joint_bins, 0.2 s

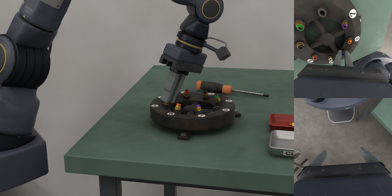R joints -31 26 21 75 -21 97 52, 377 11 295, 0 0 -100, 0 100 0, 110. L joints 25 17 -54 97 7 75 123, 167 519 64, -12 -35 -93, 38 -88 29, 10. Torso joints 466. Camera 1119 -15 408, -85 43 -30, 45 89 -2

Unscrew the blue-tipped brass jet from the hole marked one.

128 128 128 128 128 128 128 255 126 129 124 128 131 129 151 46 128
